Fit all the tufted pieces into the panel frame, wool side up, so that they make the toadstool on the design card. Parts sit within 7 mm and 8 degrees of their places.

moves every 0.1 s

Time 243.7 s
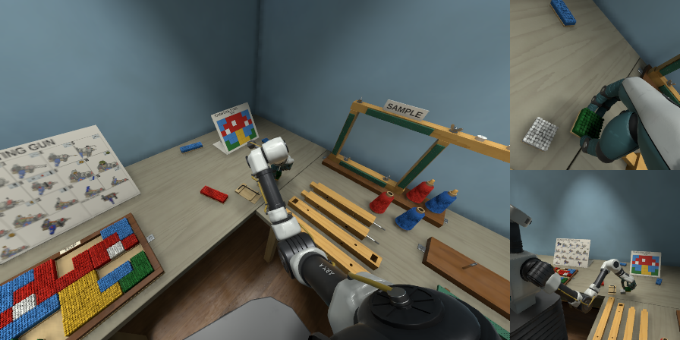C544 R531632381500600500547500588034t515522624i524571626m507571625r491540559l479539553e537623292 E474538

R494497492500493500500
R496498496
R498498498500499500500r499501499l500501499
hold
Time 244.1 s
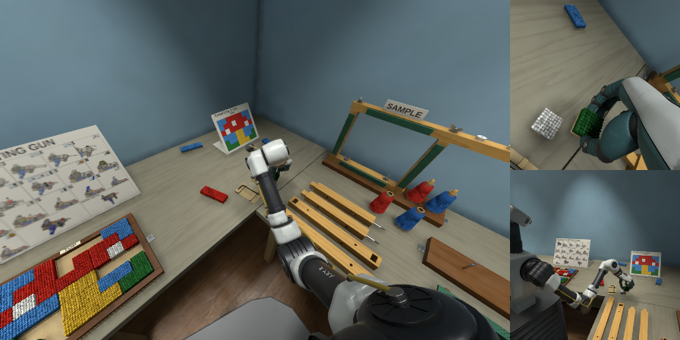C544 R529632379500600499541501591034t515522624i524571625m507571625r490541557l479540552e537624290 E474538

hold
Rm499492498r500501499l500501499
B499501504
B497502511
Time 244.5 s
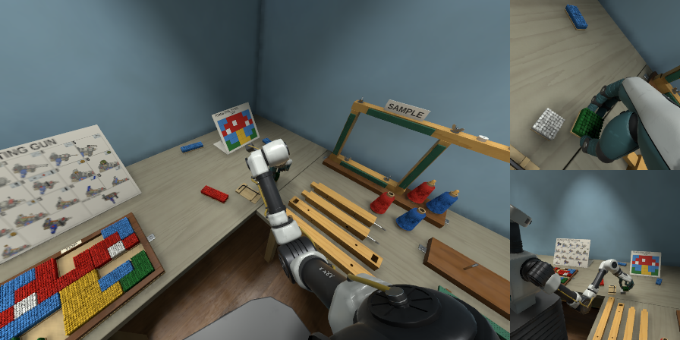C544 R529632379500600499541501591034t515522624i524571625m506571625r490543556l478541551e538624290 E474538

B494502520
B491503529
B489505537
B488506543
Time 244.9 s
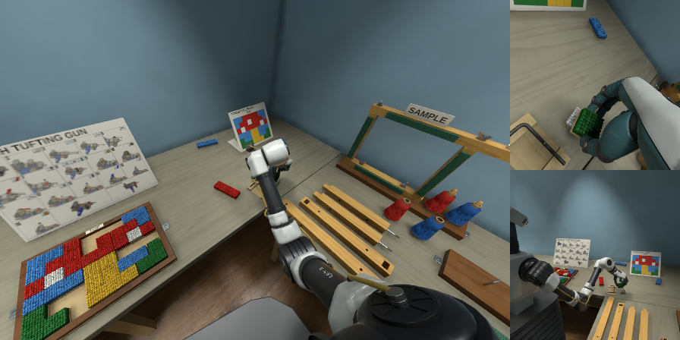C544 R529632378500600499541501591034t515522624i524571625m506571625r490543556l478541551e539625290 E474538

B485507550
B483507556
B482507563
B481508568
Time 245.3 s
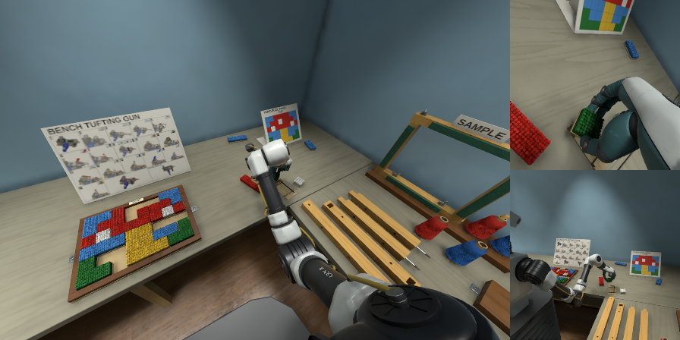C544 R530632379500600499541501591034t515522624i524571625m506571625r490543556l478541551e540625290 E474538

B479509572
B478509575
B477509577
B476509580
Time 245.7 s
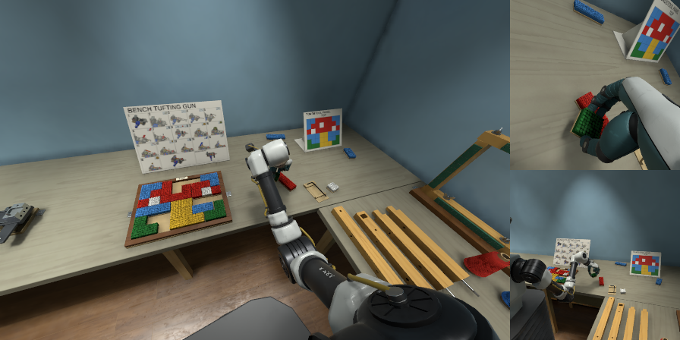C544 R530632379500600499541501591034t515522624i524571625m506571625r490543556l478541551e540624290 E474538

B476510582
B476510581
B476509580
B477509579
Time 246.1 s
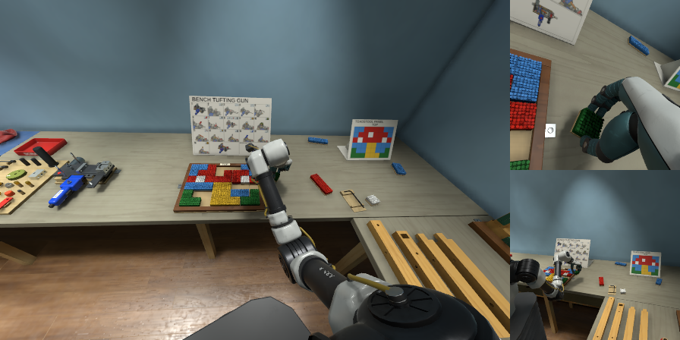C544 R530632379500600499541501591034t515522624i524571625m506571625r490543556l478541551e538624290 E474538

B478509576
B478509574
B479508570
B481508565
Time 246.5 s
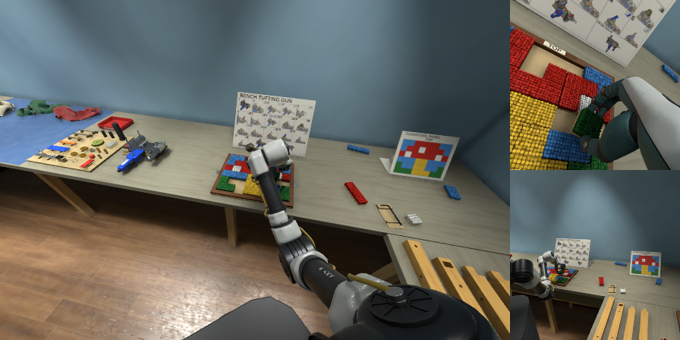C544 R530632379500600499541501591034t515522624i524571625m506571625r490543556l478541551e540624291 E474538

B483508560
B485507553
B486506547
B488505539
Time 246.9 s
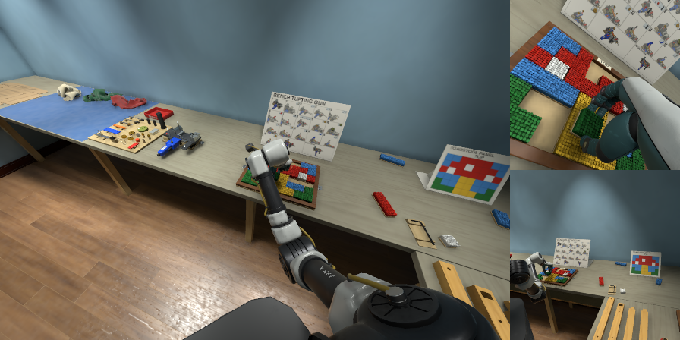C544 R530632379500600499541501591034t515522624i524571625m506571625r490543556l478541551e539624291 E474538

B491504532
Rt500515497l500501500 B493503524
B495502516
B498501507
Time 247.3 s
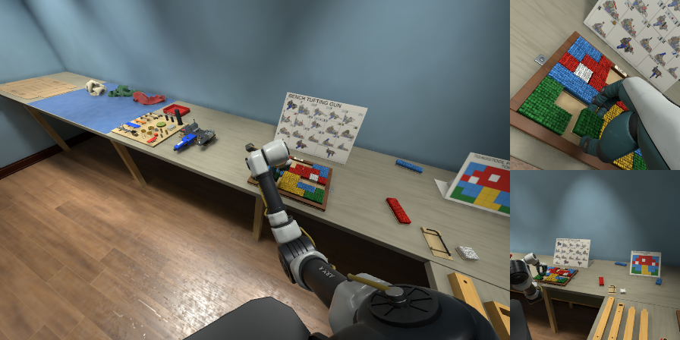C544 R530632379500600499541501591034t514522624i524571625m506571625r490543556l478542551e538624291 E474538

hold
hold
R501504500
R503510500
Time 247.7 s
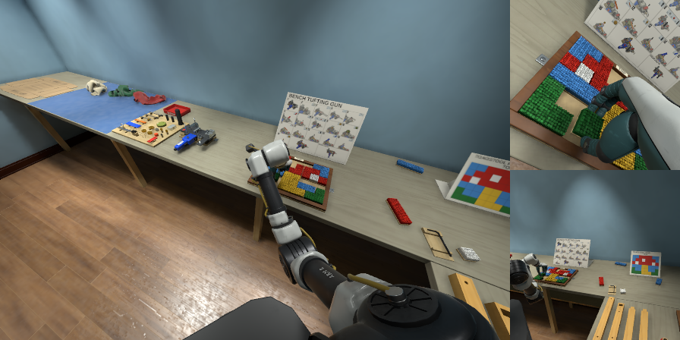C544 R530633379500600499541501591034t514522624i524571625m506571625r490543556l478542551e538625290 E474538

R503513500
R502512499
R500510499
R500507499
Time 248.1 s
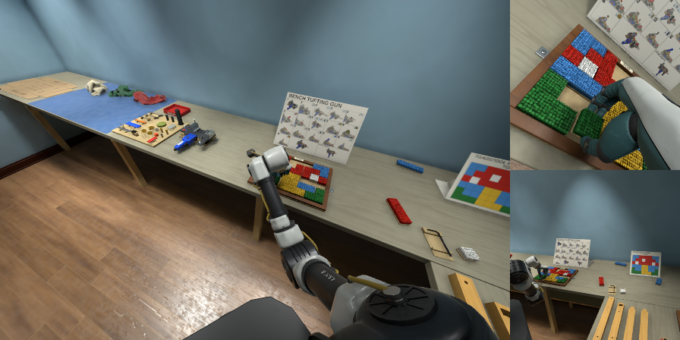C544 R531639379500600499541501591034t514522624i524571625m506571625r490543556l478542551e539626288 E474538

R499507499
R499507498
R499506497
R499505497
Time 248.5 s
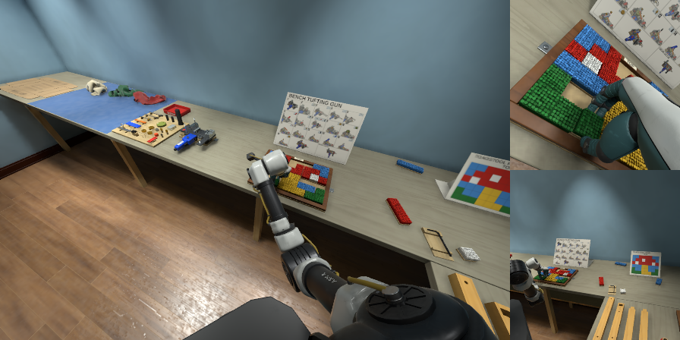C544 R531642379500600499541501591034t514522624i524571625m506571625r490543556l478542551e540627286 E474538

R499503497
R499501498t501512498i500494499m500494498
Rt500504500i500498500m500498500
Rt500499500i500501500m500501500
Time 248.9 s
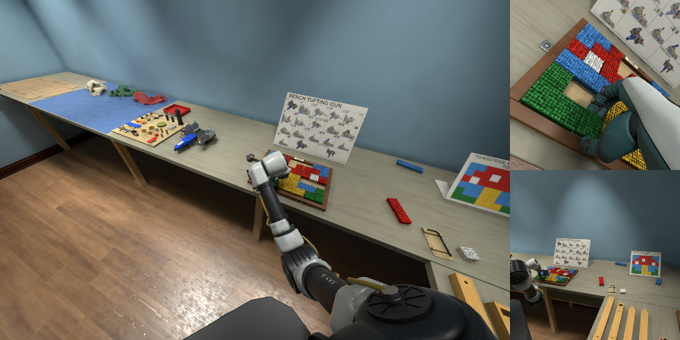C544 R530643379500600500541500591035t514521624i524571626m506572626r490543556l478542551e540628286 E474538

Rt500497500i500503500m500503500
Rt500495500i500505500m500505500
Rt501493500i500506500m500506500r500500503l501498502
Rt501493500i500504500m500504500r500499504l500499503
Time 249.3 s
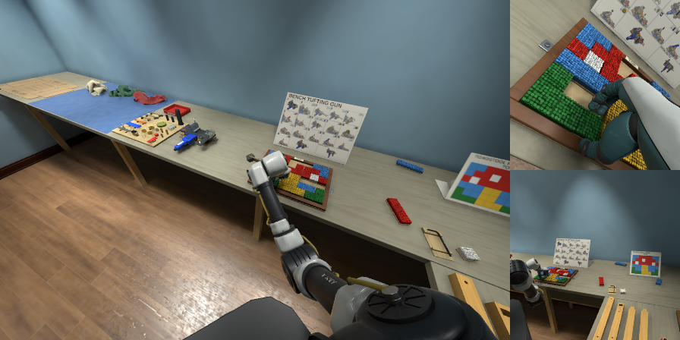C544 R530643379500600499541501591045t514517624i524577626m506578626r490542558l478541552e540627286 E474538

Rt501494500m500501500r500498507l500499504
Rt501496500r500499504l500499503
Rr500501503l501498504
Rr500500502
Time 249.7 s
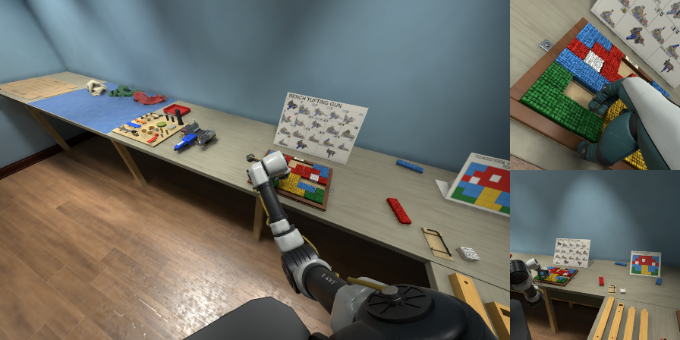C544 R530643379500600499541501591049t515514624i524578626m506578626r490542563l478539557e540627286 E474538

Rr500500502l501499503
Rt501500501
R500498499r500499501
R500491499r500499501
R500483500500501500500r500499501
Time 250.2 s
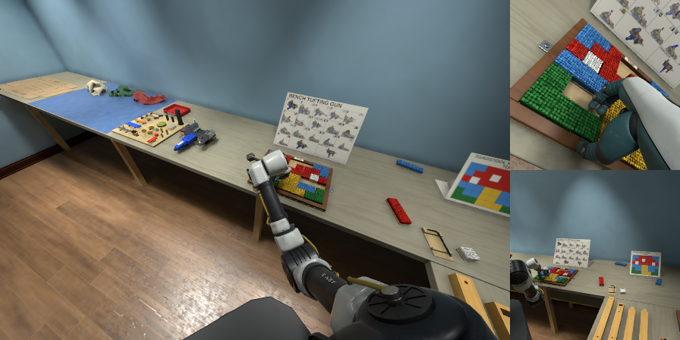C544 R530643379500600499541501591049t516514625i524578626m506578626r490540565l479539559e540627286 E474538

R503473503501504500500t500502500l500501501
R509468506501507500500
R515475511500511499500
R518485513500514499500
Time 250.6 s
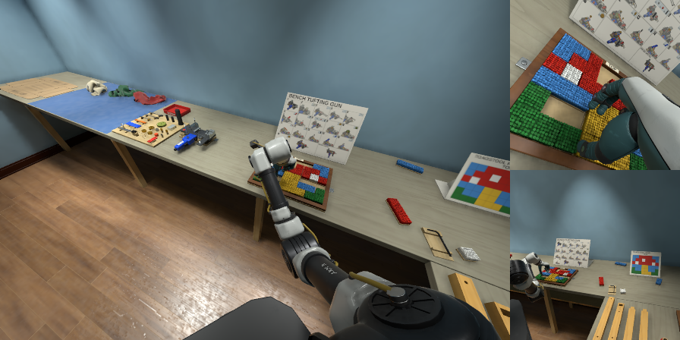C544 R535632383500600500552500585048t516515625i524578626m506578626r490540566l479539560e540623293 E474538

R512493509500510500500
hold
hold
hold
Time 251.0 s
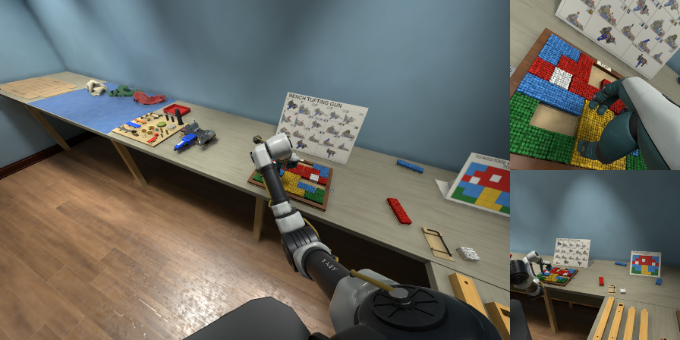C544 R537631384500600499557501582048t516515625i524578626m506578626r490540566l479539560e540621296 E474538

hold
hold
R498499499
hold
hold
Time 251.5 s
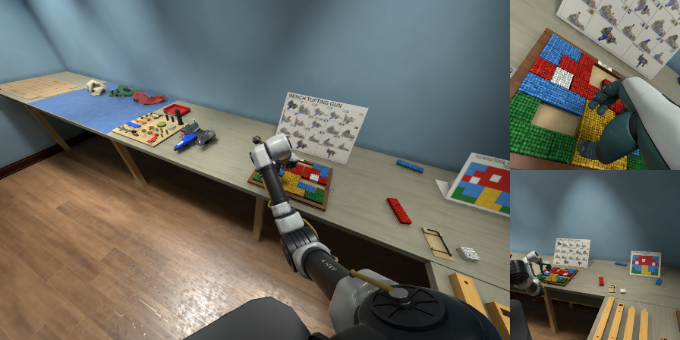C544 R537631384500600499557501582048t516515625i524578626m506578626r490540566l479539560e539621295 E474538

hold
Rt499500499i499501500
Rt499494500i498508501m500490495
Rt499484501i495518501m499474479
Rt500477500i495523499m500468460
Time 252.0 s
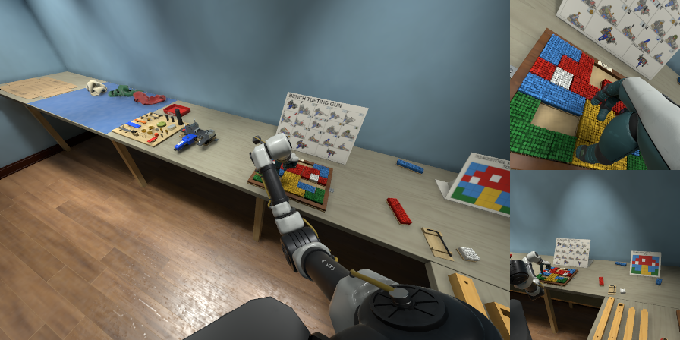C544 R537631384500600500557500582055t515504626i520592627m505557611r490540566l479539560e539621295 E474538

Rt500479498i494518497m500480462
Rm501492475
Rm501499488
Rm501499494
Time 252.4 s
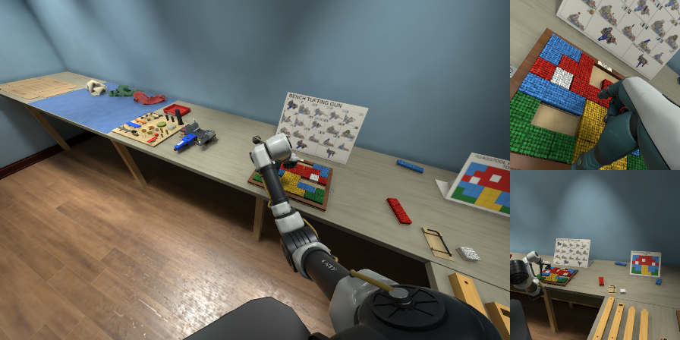C544 R537631384500600500557500582071t515488623i516605624m506544577r490540566l479539560e539621295 E474538

Rm500500496
R505498503500504500500t500515501i499489501
R515499510500510500500t500516500
R522500515500516500500t500514497i499487499
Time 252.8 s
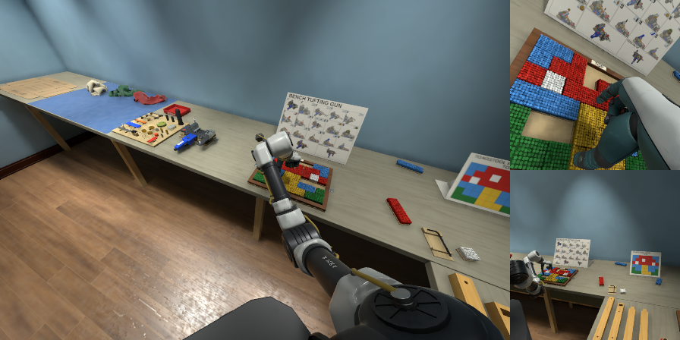C544 R541631387500600499565501576052t515502624i515594625m506544574r490540566l479539560e540619298 E474538

R523501517500518500500t500509492i500488490
R523501518500518499500t501512484i501486482
R523501518501518499500i501490485
R522501517501517500500t500504492i501497493
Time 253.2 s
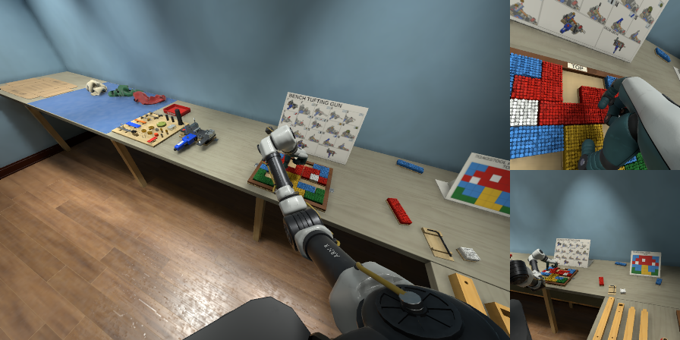C544 R551633395500600499583500556030t516515608i516578608m506544574r490540566l479539560e541612305 E474538

R521501515500516500500t500501499i500500501
R517501512500513500500t500505499i500497500m500500498r500500498l500500498
R512500508501510499500t500502500i500499499m501500500r499500500l500500499
R507499504501506499500t500504499i501496498m500500498r500500499l500500499
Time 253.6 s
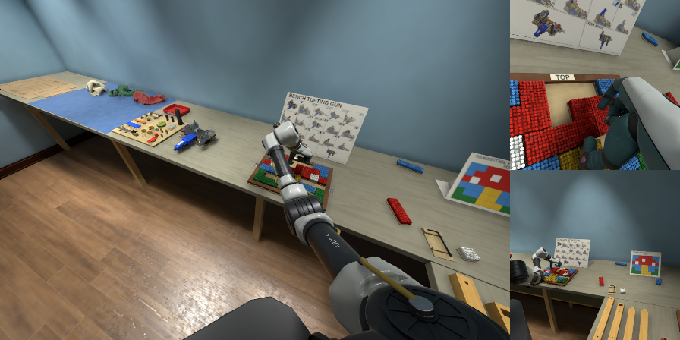C544 R558634401500600499592500540027t516518608i516576608m506544573r490540565l478539559e540604311 E474538

Rt500498499i500501499m500500501r500500501l500500501
hold
hold
Ri500501500
B500498497
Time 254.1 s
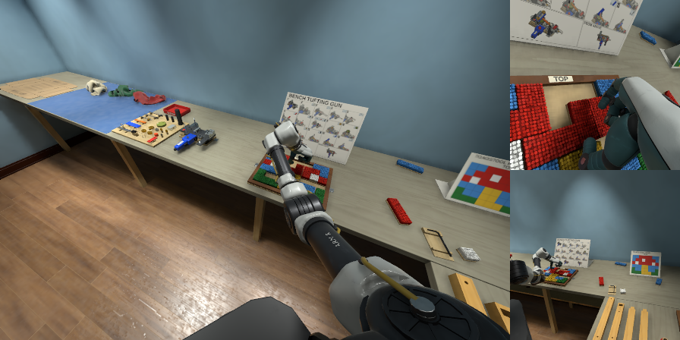C544 R558634401500600500592500539029t516516607i516577607m506544574r490540566l478539560e540603312 E474538

B501493487
B503486473
B505479459
B506473447
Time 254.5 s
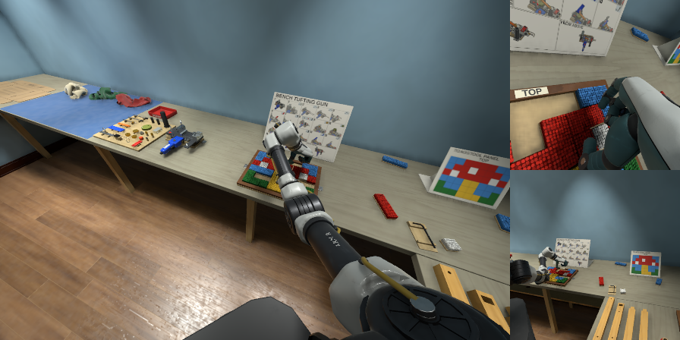C544 R559634401501600500592500539029t516516607i516577607m506544574r490540566l478539560e541603313 E474538

B507468438
B507465431
B507464428
B507464429
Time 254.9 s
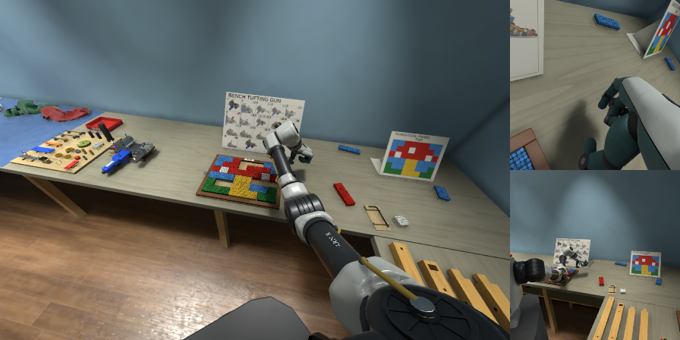C544 R559634401500600500592500539029t516516607i516577607m506544574r490540566l478539560e540603312 E474538

B506466433
R498497498 B506469439
B505473446
B504479459
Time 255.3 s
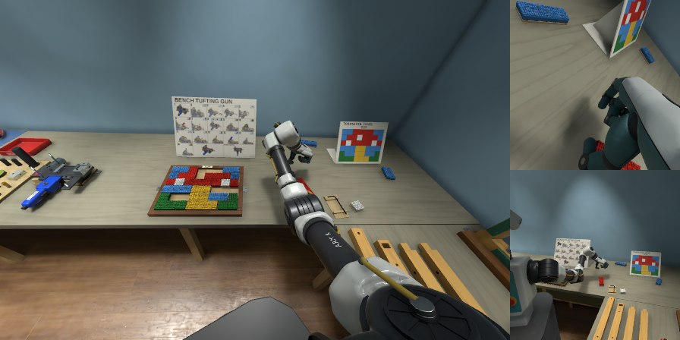C544 R558634400500600500592500539029t516516607i516577607m506544574r490540566l478539560e539603311 E474538

B503486472
B502493486
B503497493
B508496490
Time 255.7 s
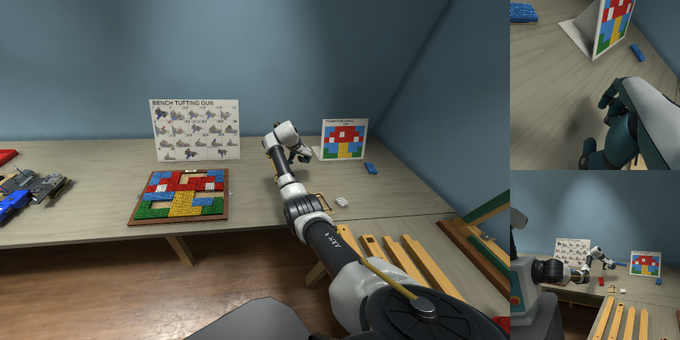C544 R557634401500600500592500539029t516516607i516577607m506544574r490540566l478539560e539603312 E474538

B516492480
B524487470
B529483462
B534480455
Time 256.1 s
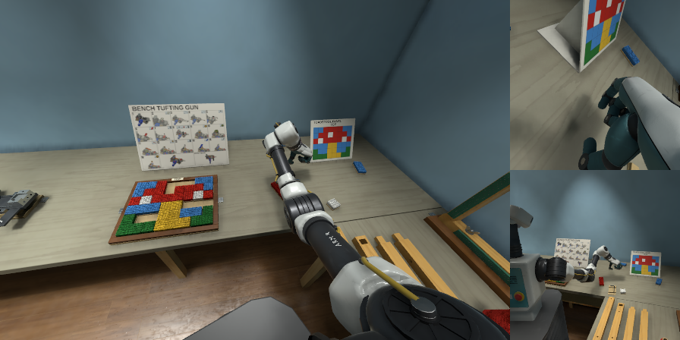C544 R559634402500600500592500539029t516516607i516577607m506544574r490540566l478539560e540603313 E474538

B539477449
B541476445
B543474441
B543474442
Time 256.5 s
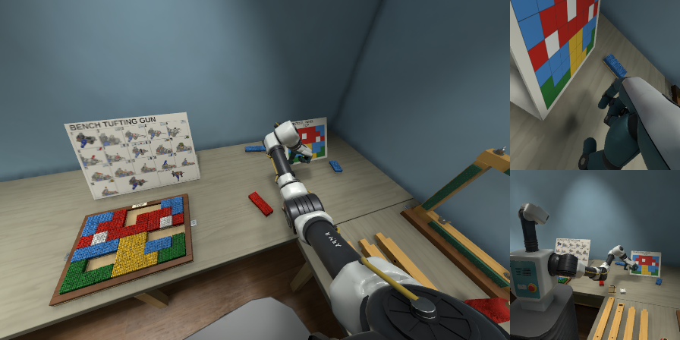C544 R559634401500600500592500539029t516516607i516577607m506544574r490540566l478539560e540603312 E474538

B543474442
B540476446
B537478450
B533480456
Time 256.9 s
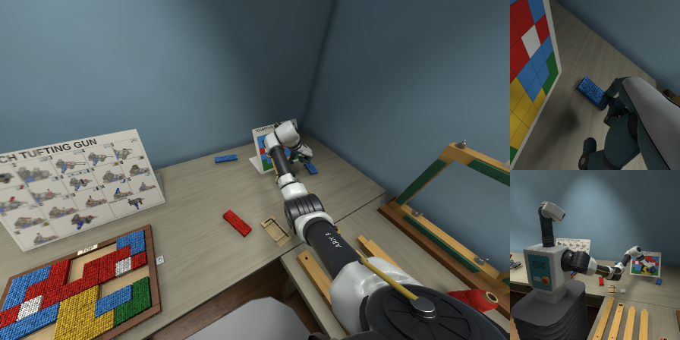C544 R558634400500600500592500539029t516516607i516577607m506544574r490540566l478539560e540603311 E474538

B527484463
B521488472
R499497497500500500500 B514492481
B507496491
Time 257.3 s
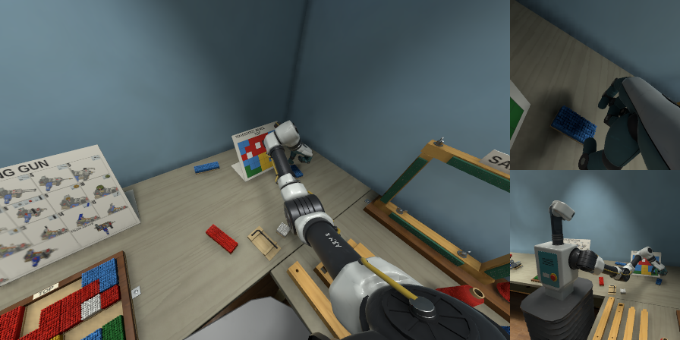C544 R558634400500600499592500539029t516516607i516577607m506544574r490540566l478539560e540603311 E474538

hold
hold
hold
hold
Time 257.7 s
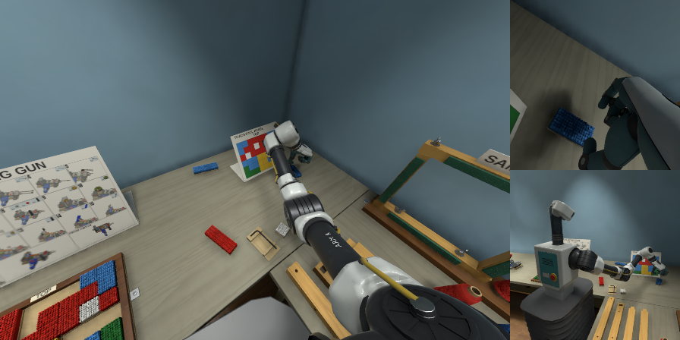C544 R558634401500600500592500539029t516516607i516577607m506544574r490540566l478539560e540603312 E474538

R500505500
R500511500
R500518500
R500522500
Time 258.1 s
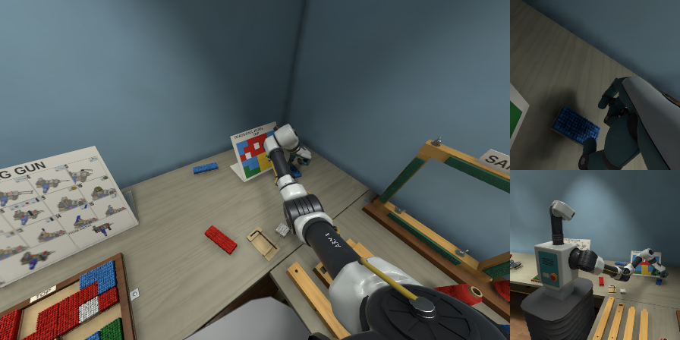C544 R558639401500600499592500539029t516516607i516577607m506544574r490540566l478539560e540604312 E474538

R500520500
R500514500
R500506499
hold
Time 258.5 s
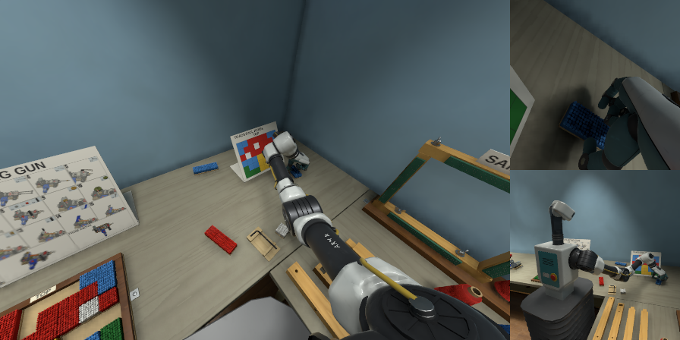C544 R558646402500600499592500539029t516516607i516577607m506544574r490540566l478539560e539604311 E474538

hold
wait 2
R501497498
hold
hold
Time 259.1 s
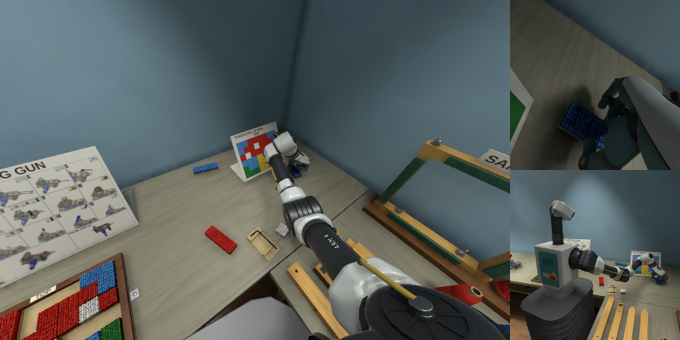C544 R559646402500600499592500539029t516516607i516577607m506544574r490540566l478539560e540604311 E474538

hold
R499500498
R499503498
R499505498
R499504498t500505499i500495500
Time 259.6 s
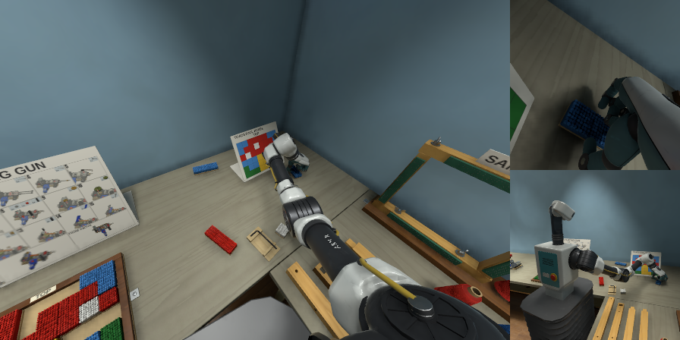C544 R559648402500600499592500539029t516516607i516577607m506544574r490540566l478539560e539605311 E474538

R499502498
Rt501505500i501495500
R500499499i501495500
Rt501502500i501495500
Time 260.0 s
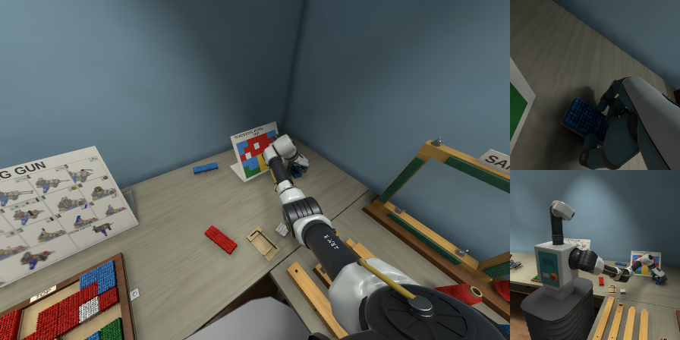C544 R558649402500600499592500539021t517521607i517571608m506544574r490540566l478539560e539605311 E474538

Rt500498500i499500500
Rt500501499i500498499m500500499r500500499l501500499
R499497499t500502499m500500497r500500497l501500498
R499494498i501497499l501500497
R499488498t500504499i501495499m500500497r500500497
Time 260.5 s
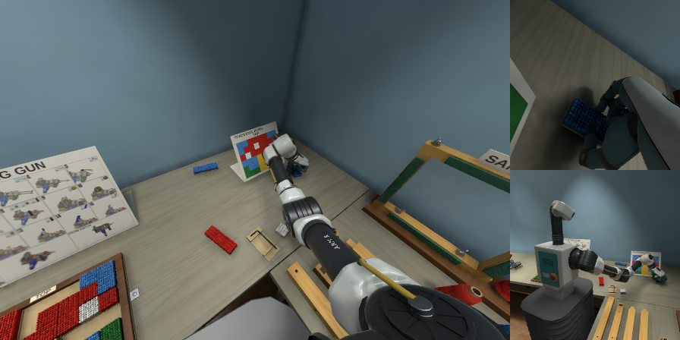C544 R558648401500600499592500539021t517521606i517571607m506544571r490540563l479539557e539605310 E474538

R500482498t500504499i501494498m500500497r500500497l500500498
R499472498500499500500t500505499i501493498m500500497r500500497l500500498
R496464498500498500500t500506498i501492497m500500497r500500497l500500498
R489460496500495500500i501492498m500500497r500501497l501501498
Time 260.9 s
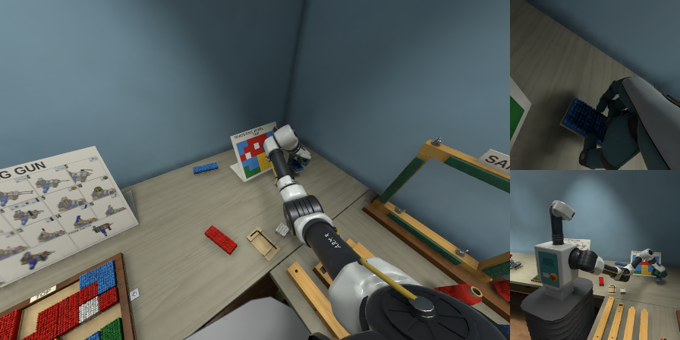C544 R557636401500600500591500541021t517521607i517570608m506544567r490540560l479540555e540604311 E474538

R482459493500491500500
R476460490500487500500m500500497r500501498l500501498
R471460489500485500500
R470463488500484500500
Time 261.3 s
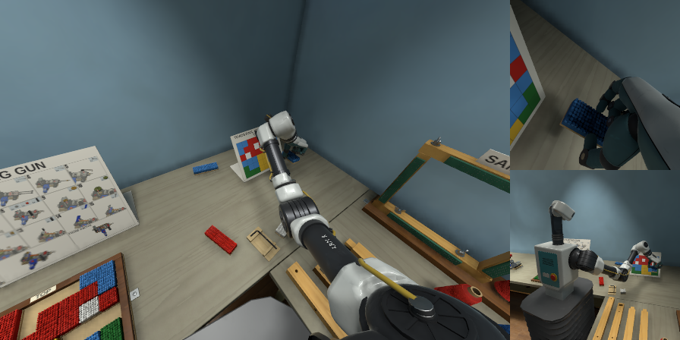C544 R547620398500600500581500558021t517521607i517570608m506544564r490541557l479541552e537605310 E474538

R472466489500485500500i501492497m500501498r499501499l500501498
R478474491499488500500
R485482494500493500500
R492490497500496500500r500501499
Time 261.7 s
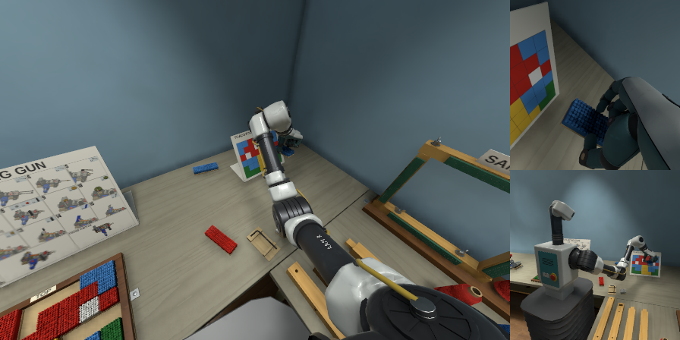C544 R538610395500600500571500570021t517521607i517570608m506545563r490542557l478542551e532604310 E474538

hold
hold
hold
hold
B498502505
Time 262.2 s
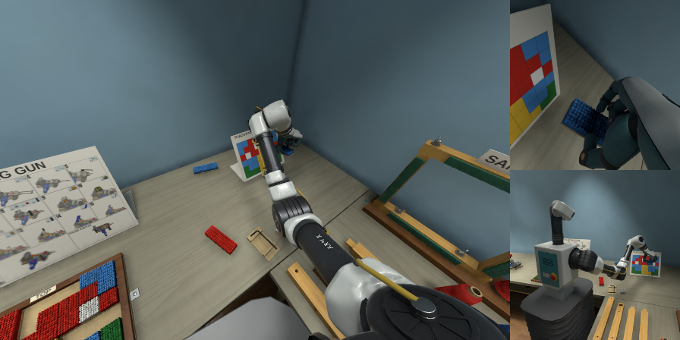C544 R538610395500600499571500571021t517521607i517570608m506545563r490542556l478542551e532604310 E474538

B494506513
R499497497 B489511523
B485515532
B482518540
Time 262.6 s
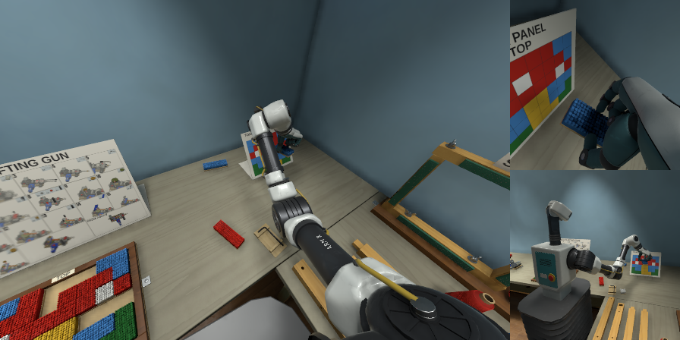C544 R538610394500600499571500570021t517521607i517570608m506545563r490542556l478542551e532604309 E474538

B478522548
B474525556
B472527561
B469529567
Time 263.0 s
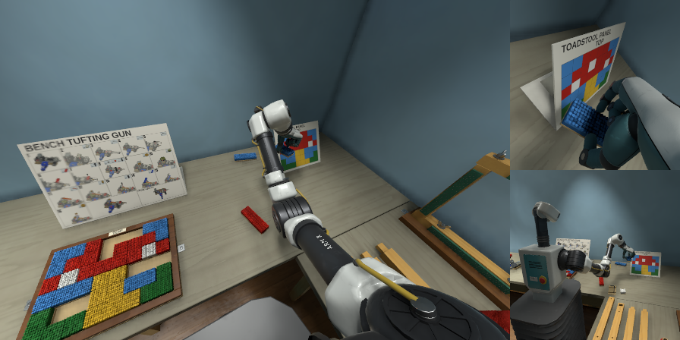C544 R538610394500600499571500570021t517521607i517570608m506545563r490542556l478542551e532604310 E474538

B467531571
B465533575
B463534578
B461535581
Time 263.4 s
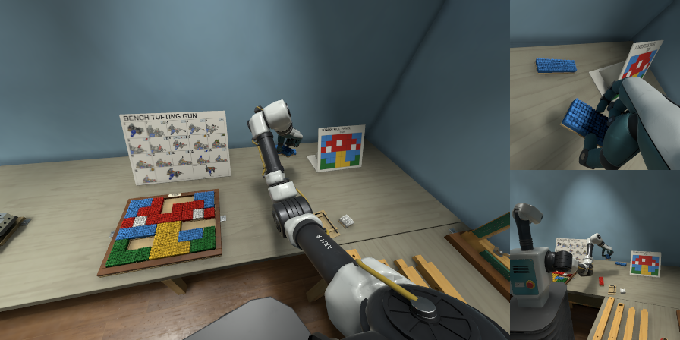C544 R538610394500600499571500570021t517521607i517570608m506545563r490542556l478542551e532604310 E474538

R500497498 B462535581
B463534578
B464533577
B465531574
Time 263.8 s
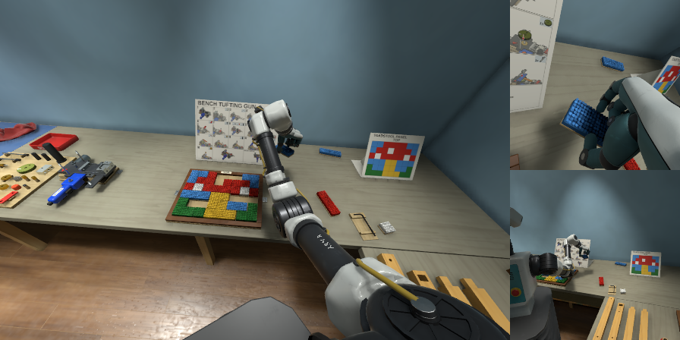C544 R539610395500600499571500570021t517521607i517570608m506545563r490542556l478542551e533604310 E474538

B468530569
B470529565
B473526559
B476523552
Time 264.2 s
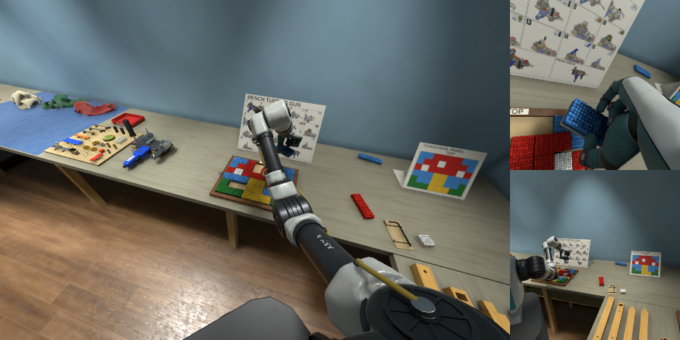C544 R539610395501600499571500570021t517521607i517570608m506545563r490542556l478542551e533604311 E474538

B479520545
B483517537
B488512527
B492508519
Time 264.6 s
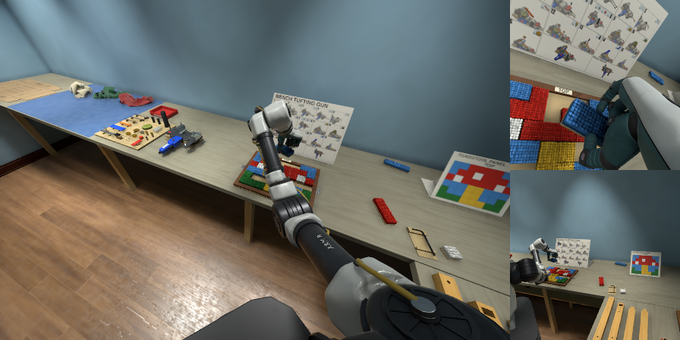C544 R539610395500600499571500570021t517521607i517570608m506545563r490542556l478542551e533604311 E474538

B496504510
hold
hold
hold
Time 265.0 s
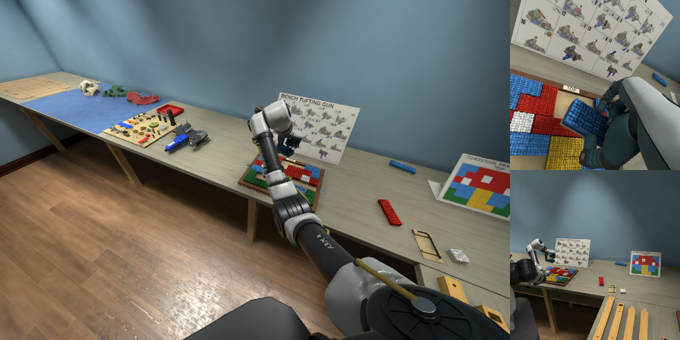C544 R539610395500600499571500570021t517521607i517570608m506545563r490542556l478542551e532604310 E474538

hold
R498498497
R496502497500498500500
R492508496501495500500
